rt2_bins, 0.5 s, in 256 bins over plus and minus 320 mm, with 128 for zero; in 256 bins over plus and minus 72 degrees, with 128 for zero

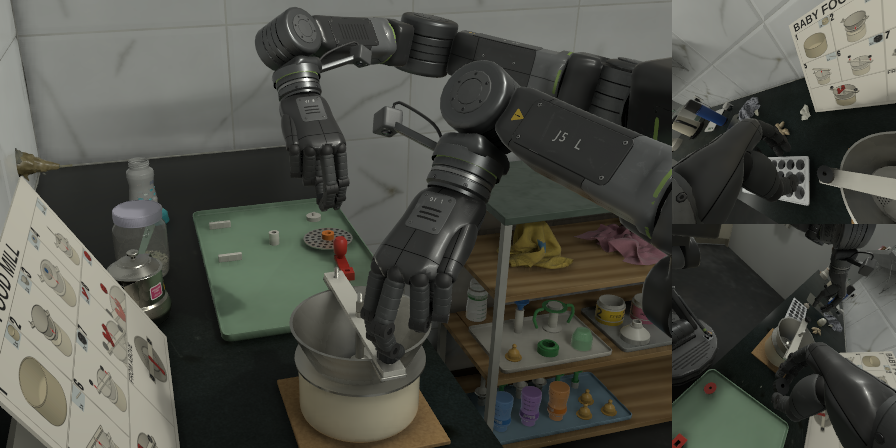R 505 -195 199, 0 0 -100, -9 100 0, 19, tips 15 30 124, 24 63 125, 6 64 125, -10 42 56, -22 41 51. L 520 164 204, 1 0 -100, -80 -60 0, 35, tips 15 -22 124, 24 -71 125, 7 -72 125, -10 -40 66, -21 -39 59. Base. Camera 739 738 589, -23 -88 -41, -97 26 -1

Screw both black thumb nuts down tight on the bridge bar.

0 134 167 127 128 128 174 245 128 128 128 128 128 128 128 128 128 128 128 128 128 128 128 128 118 126 128 129 175 162 128 128 128 128 128 128 128 128 128 128 128 128 128 128 128 128 128 128
